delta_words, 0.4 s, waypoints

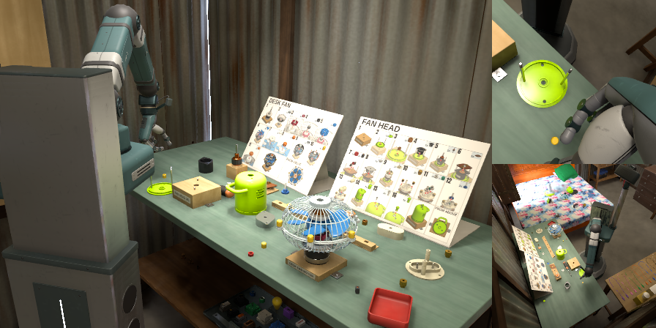R -316 499 1559, 44 86 27, -58 50 -64, 19, tips 19 6 124, 20 41 115, 5 40 64. Base. Camera 615, 0 33 94, 100 0 0

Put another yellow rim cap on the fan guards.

R left 11 down 84 away 2 tipnear 2 ccw 8 tipleft 1 close 1t500500500i500499500m500500500 B500500500
